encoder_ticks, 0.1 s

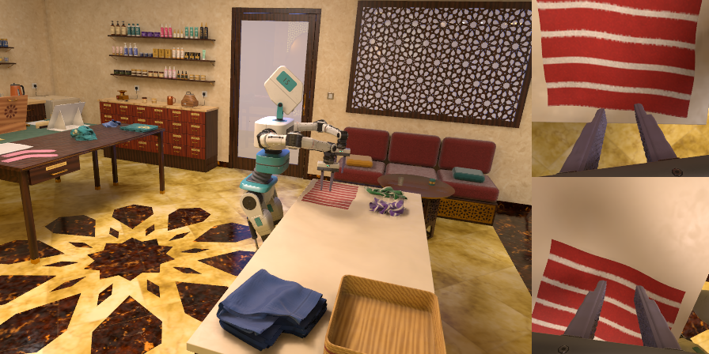R joints 106 45 -113 107 -82 77 -39, 442 -208 102, 0 0 -100, -99 -14 0, 42. L joints 90 47 -91 102 90 -89 -28, 465 224 101, 0 0 -100, -99 -14 0, 42. Torso joints 345. Base. Camera 716 -2445 857, -27 91 -30, 95 30 5
3258,2560,768,3268,1116,2921,1603,42,3067,2586,1011,3203,3067,1038,1733,42,345,0,0,2048

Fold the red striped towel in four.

3218,2553,745,3258,1078,2878,1675,42,3033,2582,985,3190,3035,1084,1659,42,349,0,0,2048
